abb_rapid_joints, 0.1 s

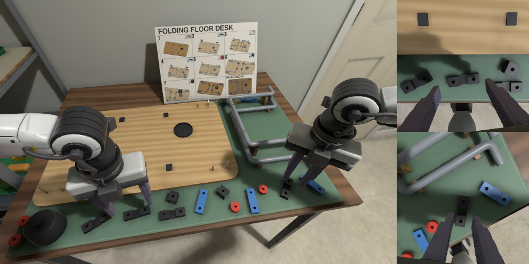R joints 101 71 -115 125 -95 77 -88, 356 -304 79, 0 0 -100, -61 -79 0, 32. L joints 92 38 -103 124 -96 79 -85, 347 127 79, 0 0 -100, 15 -99 0, 78. Torso joints 368. Base. Camera 148 -11 536, 66 -10 -74, -14 -99 0
T_ROB_R: MoveAbsJ [101.5,70.6,-114.5,124.9,-94.8,76.9,-88.1], vmax, fine, tool0;
T_ROB_R: g_MoveTo 31.8;
T_ROB_L: MoveAbsJ [91.7,38.4,-103.3,123.7,-95.8,79.3,-85.3], vmax, fine, tool0;
T_ROB_L: g_MoveTo 78.5;
Set_torso [368.5];
Set_base [0.0,0.0,0.0];

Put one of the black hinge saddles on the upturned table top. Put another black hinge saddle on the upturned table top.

T_ROB_R: MoveAbsJ [99.3,70.0,-115.3,124.2,-96.8,74.9,-87.8], vmax, fine, tool0;
T_ROB_L: MoveAbsJ [89.9,37.8,-104.4,123.0,-98.1,78.1,-85.1], vmax, fine, tool0;
